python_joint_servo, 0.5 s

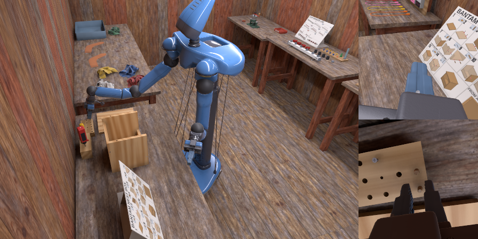R joints 18 44 60 2 -89 -6, 702 -410 78, 25 -5 -97, -20 -98 0, 20. L joints 47 -4 142 1 -64 -1, 401 554 275, 67 69 -27, 72 -70 0, 0. Torso joints 584. Base. Camera 973 1380 1300, -42 -69 -60, -86 51 2
right.servo_j([0.313, 0.764, 1.054, 0.027, -1.557, -0.105])
right.gripper.move(0.020)
left.servo_j([0.822, -0.071, 2.480, 0.025, -1.109, -0.019])
left.gripper.move(0.000)
torso.move(0.584)
base.move(0.000, 0.000, 0.000)

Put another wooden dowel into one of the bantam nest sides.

right.servo_j([0.314, 0.758, 1.007, 0.028, -1.504, -0.107])
